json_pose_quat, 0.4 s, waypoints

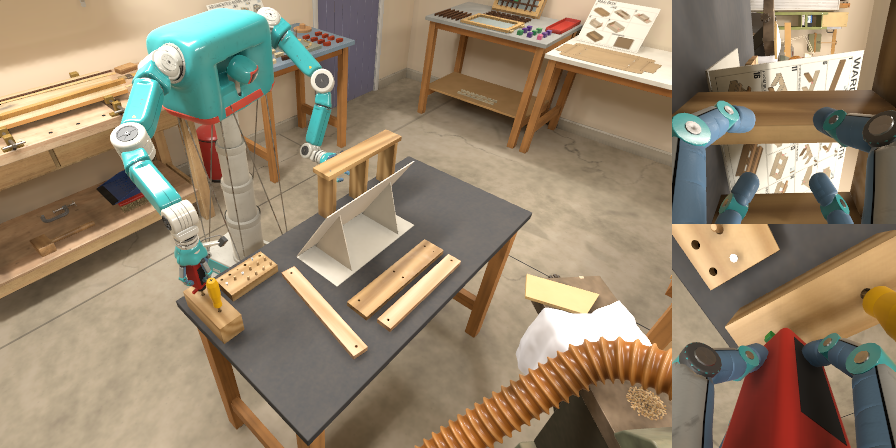R 436 -648 150, 0 0 -100, 4 -100 0, 35, tips 0 -23 122, 25 0 122, 0 25 123, -24 0 122. L 507 94 98, 96 -29 2, 19 67 71, 56, tips 0 34 123, 34 0 123, 0 -35 123, -35 0 123. Base. Camera 1169 -1164 1033, -37 66 -65, 87 49 1
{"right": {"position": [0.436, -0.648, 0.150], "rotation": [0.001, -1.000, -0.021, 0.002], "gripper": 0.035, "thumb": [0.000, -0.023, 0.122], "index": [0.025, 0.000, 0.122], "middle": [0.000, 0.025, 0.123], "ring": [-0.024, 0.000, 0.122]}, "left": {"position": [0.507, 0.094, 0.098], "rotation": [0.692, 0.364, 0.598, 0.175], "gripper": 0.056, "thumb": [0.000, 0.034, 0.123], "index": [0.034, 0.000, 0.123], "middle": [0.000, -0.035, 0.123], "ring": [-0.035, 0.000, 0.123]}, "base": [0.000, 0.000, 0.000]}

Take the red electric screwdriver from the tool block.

{"right": {"position": [0.437, -0.649, 0.180], "gripper": 0.020, "thumb": [0.000, 0.010, 0.099], "index": [-0.018, 0.000, 0.087], "middle": [0.000, -0.021, 0.084], "ring": [0.019, 0.000, 0.086]}, "left": {"gripper": 0.055, "thumb": [0.000, 0.035, 0.122], "middle": [0.000, -0.034, 0.123]}}
